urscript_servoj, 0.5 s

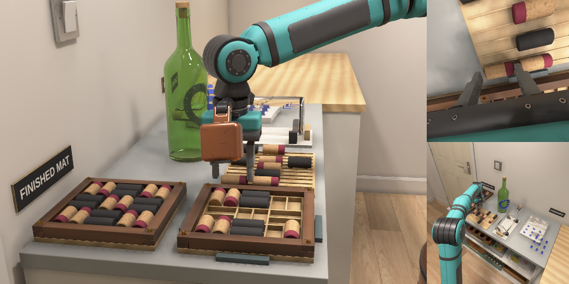R joints -42 24 82 0 75 -59, 669 554 39, -1 0 -100, -98 -20 1, 57. Camera 338 1398 405, 38 -87 -32, -92 -39 -3
servoj([-0.7382, 0.4109, 1.4251, 0.0035, 1.3053, -1.0363])
rq_move(123)

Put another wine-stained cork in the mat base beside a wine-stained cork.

servoj([-0.7408, 0.4085, 1.4273, -0.0035, 1.2990, -1.0247])
rq_move(164)
